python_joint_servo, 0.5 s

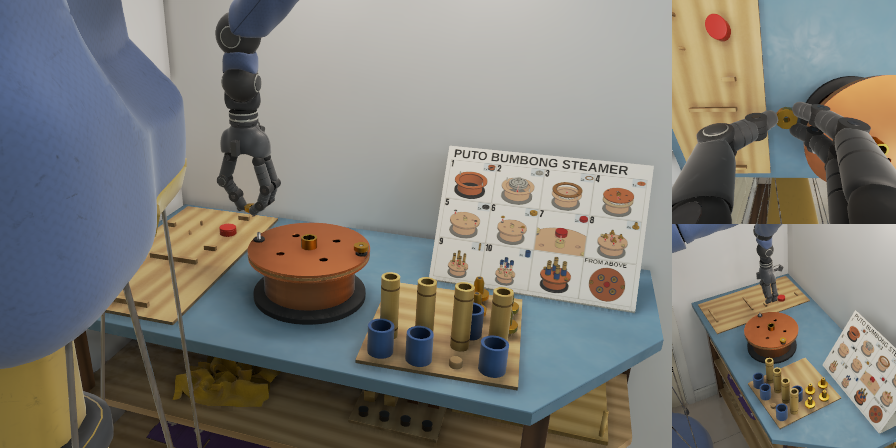R joints 104 21 -139 107 -45 -1 -83, 692 -134 160, 1 -1 -100, -28 -96 0, 17, tips 0 -20 176, 15 20 178, -15 19 178. Torso joints 902. Base. Camera -616 -450 696, 91 9 -40, 10 -100 0
arm.servo_j([1.807, 0.372, -2.427, 1.873, -0.783, -0.012, -1.454])
arm.gripper.move(0.017)
arm.move_thumb(0.000, -0.020, 0.176)
arm.move_index(0.015, 0.020, 0.178)
arm.move_middle(-0.015, 0.019, 0.178)
torso.move(0.902)
base.move(0.000, 0.000, 0.000)

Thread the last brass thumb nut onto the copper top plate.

arm.servo_j([1.890, 0.407, -2.564, 2.060, -0.681, -0.091, -2.385])
arm.gripper.move(0.002)
arm.move_thumb(0.000, -0.007, 0.171)
arm.move_index(0.015, 0.010, 0.174)
arm.move_middle(-0.015, 0.007, 0.174)
torso.move(0.904)
